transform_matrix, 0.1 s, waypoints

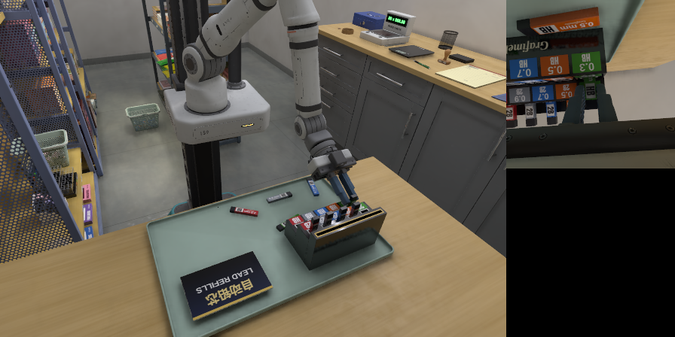R 634 209 942, 89 6 -46, -6 100 1, 15. Base. Camera 1066 -228 1460, -73 30 -61, 36 93 2
matrix: -0.456 -0.064 0.888 0.634 -0.021 0.998 0.061 0.209 -0.890 0.009 -0.457 0.942; gripper: 0.015
base: 0.000 0.000 0.000

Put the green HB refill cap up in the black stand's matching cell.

matrix: -0.456 -0.064 0.888 0.634 -0.018 0.998 0.063 0.209 -0.890 0.013 -0.456 0.941; gripper: 0.012
base: -0.001 0.000 0.000
